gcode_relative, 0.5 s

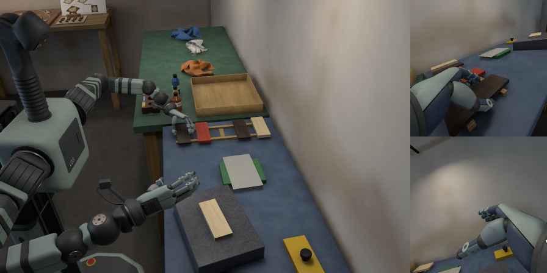R 504 -240 314, 36 92 -13, 87 -28 42, 81, tips 13 -10 103, 18 89 104, 3 90 105, -11 90 102. L 420 383 25, 8 -66 -74, -97 14 -22, 57, tips 17 -13 105, 18 -82 106, 3 -82 105, -12 -70 102. Base. Camera 633 -869 874, -7 82 -57, 100 6 -3

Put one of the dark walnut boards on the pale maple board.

T2 G91 G1 X1.1 Y-3.4 Z48.8 A0.0 B0.0 C0.0 S42.1
